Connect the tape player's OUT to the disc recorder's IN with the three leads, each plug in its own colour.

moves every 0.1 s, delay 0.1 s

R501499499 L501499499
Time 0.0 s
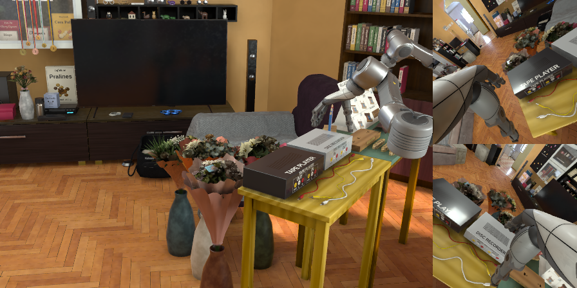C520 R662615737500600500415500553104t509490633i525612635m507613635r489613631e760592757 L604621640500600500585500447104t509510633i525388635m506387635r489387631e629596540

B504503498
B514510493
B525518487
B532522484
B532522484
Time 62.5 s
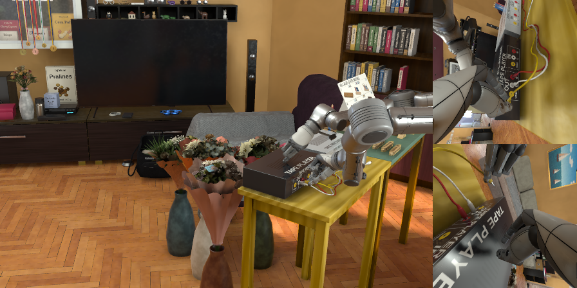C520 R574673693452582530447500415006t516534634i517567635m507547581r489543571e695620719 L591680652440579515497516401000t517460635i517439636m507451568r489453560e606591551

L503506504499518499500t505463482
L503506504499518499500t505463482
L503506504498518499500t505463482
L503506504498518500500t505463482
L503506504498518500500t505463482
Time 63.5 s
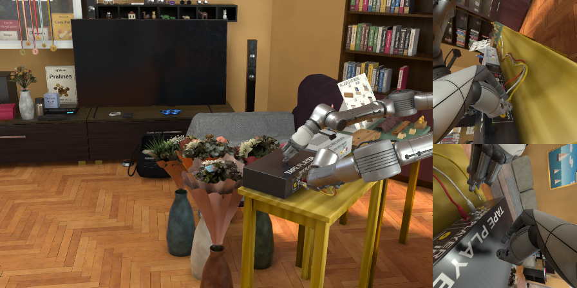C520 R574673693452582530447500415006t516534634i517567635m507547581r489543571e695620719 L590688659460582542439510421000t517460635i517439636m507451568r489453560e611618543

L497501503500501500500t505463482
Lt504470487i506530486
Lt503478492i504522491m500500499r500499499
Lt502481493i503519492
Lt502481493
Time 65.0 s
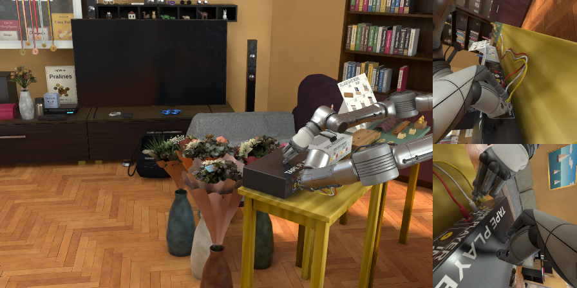C520 R574675693450581531447500415007t516534634i517566635m507547581r489543571e695622718 L587689663460582542440511421000t517461635i517438636m507451568r489454560e611620546

L500499501t503472488i505529487
L503499499t504468486i505533484
Ri499503501 L506500497499499499500t504466484i503536481
L504500499498497498500t505465483i506538480
Ri499504501 L499499502497496497500t503473488i505530486m500500499
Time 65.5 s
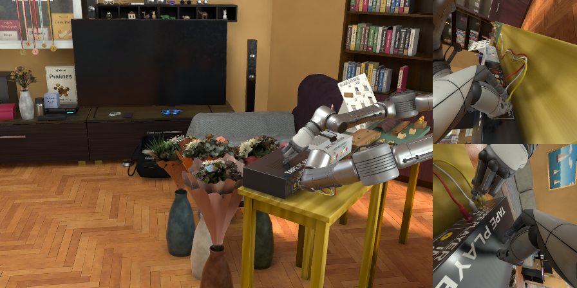C520 R574675693450581531447500415007t516533634i517566635m507547581r489543571e695622718 L587690662460582541441511420000t517460635i517438637m507451568r489454560e610620545

L496500503498497497500t502481493i503522491r500499499
L495499504t502482494i503520492
Rt500501500i499505501 Lt502481494i504521492
Lt503477492i505525490r500500501
Lt503473489i505527488m500500501
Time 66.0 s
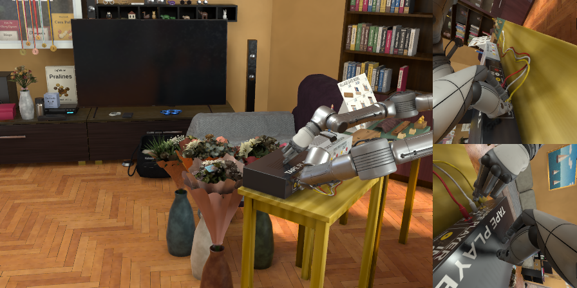C520 R574675693450581531447500415007t516534634i517566635m507547581r489543571e695622718 L587689663461584537444511418000t517461635i517439636m507451567r489453559e609617548

Lt504470487i506531486
Rt500501501 L500500500t504465483i507536482
Ri499505502 L502500498t505463482i508538480
L504501497500501502500t505464482i508537480
R502514500i499505501 L504500497502504504500t503472488i505529486m500500499r500500499
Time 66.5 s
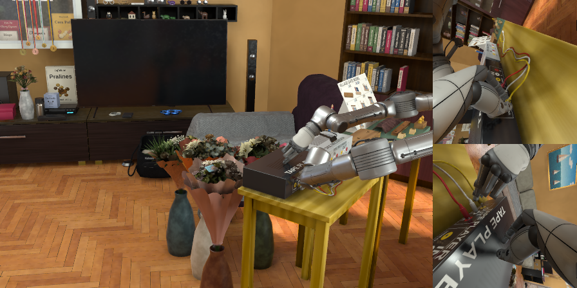C520 R574675693450581531447500415006t516534635i517566635m507547581r489543571e695622718 L587689662461584537444511418000t517460635i517439637m507451568r489453560e609617547

Ri499506501 L502500499504507505500t502480493i504521492
L500501500504507505500t502482493i503520492
Rt500500499i499506501 L499501502503506504500t502481493i502521492
L497500504t502481493i502520492
Ri499507501 L496500504t503481493r500500501
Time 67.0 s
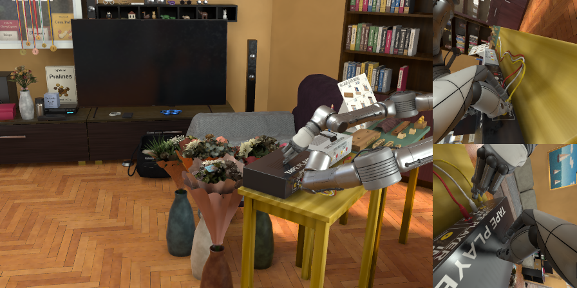C520 R574675693450581531447500415006t516534635i517566635m507547581r489543571e695622718 L587689662459579546435510424000t517461635i517439637m507451567r489453559e612623544

Lt503480493i504520492m500500501
L497499502t503477491i504524490
Lt504473489i504527488
Ri499508502 Lt504470487i504531485
Rt500501500 Lt505466485i507534483
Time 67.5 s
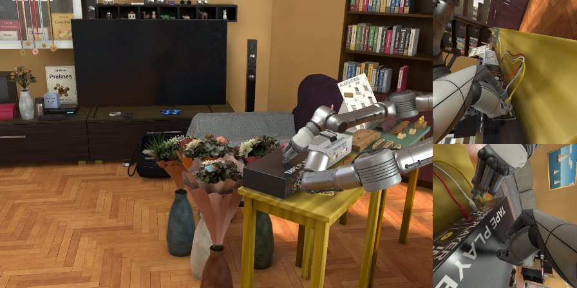C520 R574675693450581531447500415007t516534634i517566635m507547581r489543571e695622718 L587689662459579546434510425000t517460635i517439636m507451568r489453560e612624545

L499500501500499500500t505463482i508537480
L503500499500498499500t505463482
Ri499509502 L503500499497495497500t505463482
L501500500495492493500t504468486i506532485m500500499
L498499502494491492500t504470486i506531485
